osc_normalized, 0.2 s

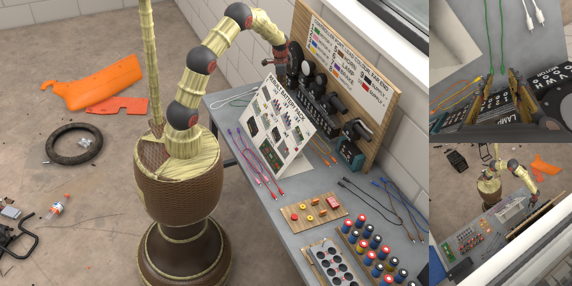R 647 260 107, 13 -7 -99, 47 88 0, 40. Base. Camera -317 -1193 1483, 26 64 -72, 93 -37 1

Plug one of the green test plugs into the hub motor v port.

[0.050, -0.004, -0.072, -0.003, 0.004, -0.014, 0.39, 0.000, 0.000, 0.000]
